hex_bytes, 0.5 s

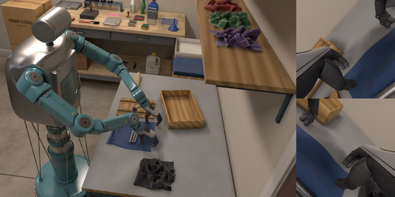R 71 1133 1086, 0 100 0, 100 0 -6, 44, tips 15 17 124, 21 76 125, 4 76 125. L 98 1133 1269, 0 100 0, -98 0 19, 44, tips 15 -17 124, 21 -77 125, 4 -76 125. Base. Camera 1960, 4 59 80, 100 -6 0

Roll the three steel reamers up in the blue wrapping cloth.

7FA8108948008008008A68008008008008008008008008008068118978008008008A0800800800800800800800800800800800800
